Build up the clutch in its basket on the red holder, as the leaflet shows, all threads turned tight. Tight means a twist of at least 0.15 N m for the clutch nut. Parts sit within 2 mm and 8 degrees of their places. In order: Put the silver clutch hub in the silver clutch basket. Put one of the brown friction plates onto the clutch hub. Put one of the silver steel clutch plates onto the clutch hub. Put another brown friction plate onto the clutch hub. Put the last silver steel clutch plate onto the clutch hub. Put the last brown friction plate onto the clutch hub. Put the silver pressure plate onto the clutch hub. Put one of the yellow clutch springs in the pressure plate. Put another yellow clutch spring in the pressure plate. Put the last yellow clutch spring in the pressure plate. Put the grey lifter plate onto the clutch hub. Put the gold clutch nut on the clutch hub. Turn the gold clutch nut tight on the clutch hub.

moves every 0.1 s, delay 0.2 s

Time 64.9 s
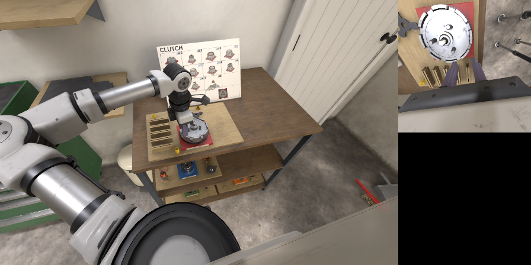C551 R482620347500600500534500406032e415558288

R491522488499510500500
R496515495500505501500
hold
R500500500500500500500
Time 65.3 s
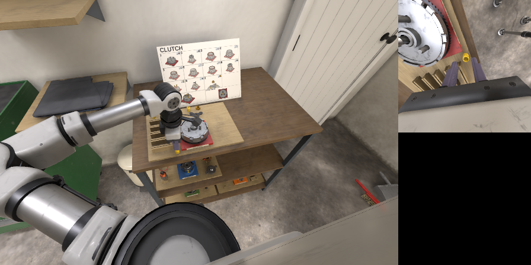C551 R476630338500600499509499400032e410564279

hold
R500501500
R500506500
R500511500
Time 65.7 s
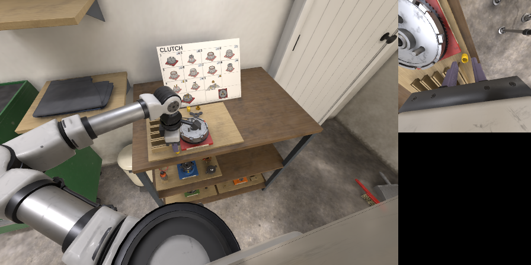C551 R475631338500600499507499400032e409565278

R500513500
R500513499
hold
R501503500
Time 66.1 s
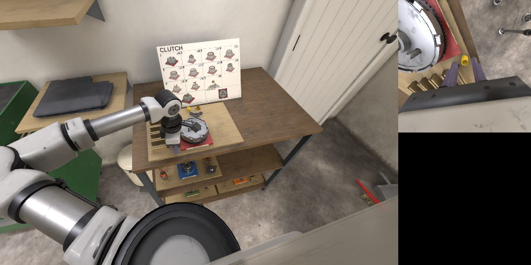C551 R475635338500600499507499400032e409566279

hold
R500500500500500500468
hold
hold
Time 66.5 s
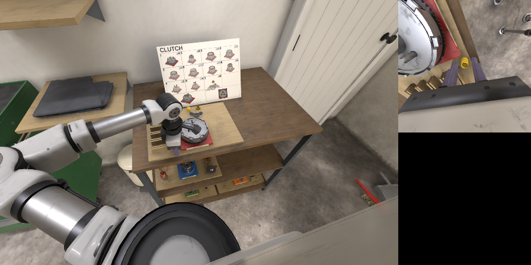C551 R476637338500600499507499400032e409567279

hold
hold
hold
hold
hold
